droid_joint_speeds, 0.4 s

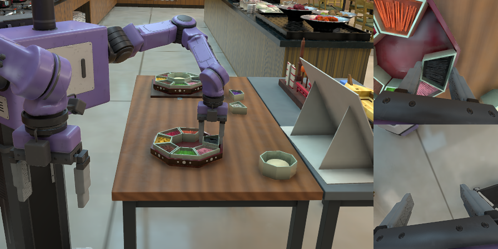R joints 147 35 19 85 114 86 -132, 550 -350 1029, 0 0 -100, 87 49 0, 94. L joints 136 81 29 123 62 87 136, 401 352 852, 0 0 -100, 84 54 0, 54. Torso joints 714. Base. Camera 1093 -700 1413, -56 74 -38, 79 61 3

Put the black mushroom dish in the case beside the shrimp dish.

[0.00, 0.00, 0.00, 0.00, 0.00, 0.00, 0.00, 0.00, -0.05, -0.04, 0.00, -0.03, 0.03, -0.08, 0.03, 0.57, 0.000, 0.000, 0.000, 0.000]
